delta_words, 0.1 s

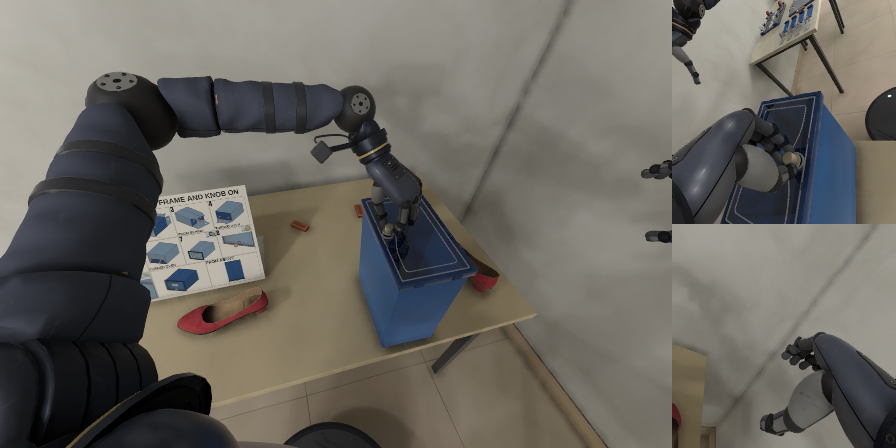R 475 240 282, 9 76 64, 10 -65 76, 79, tips 15 0 124, 21 94 125, 4 94 126, -13 94 122, -28 95 107. L 107 352 348, 5 100 0, -74 4 67, 7, tips 15 -34 124, 21 -60 126, 4 -54 124, -12 -52 121, -27 -54 109. Base. Head 23 45. Camera 694, 0 71 71, 100 0 0

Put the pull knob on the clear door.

R left 1 close 1t500500500i500500500m500500500r500500500l500500500 L left 1 down 3 close 7t502488497i499511496m500501499r500500500l500500500 B500500500 E500500
